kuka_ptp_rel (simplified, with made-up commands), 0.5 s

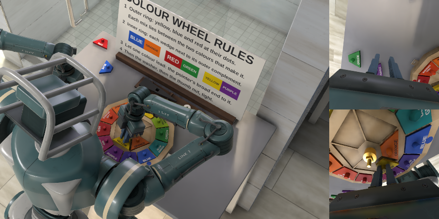R joints 92 24 -101 115 -74 73 -65, 292 -18 48, -30 11 -95, -46 -89 4, 12. L joints 115 68 -123 131 -90 77 -110, 335 268 60, 0 0 -100, 17 -99 0, 27. Torso joints 356. Base. Camera -296 -528 1401, 47 28 -83, 56 -83 4

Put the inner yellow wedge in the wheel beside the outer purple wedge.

R: PTP_REL {A1 -0.04, A2 0.26, A3 -0.47, A4 0.15, A5 -2.12, A6 -0.88, A7 0.48}
R: GRIP(7.5)
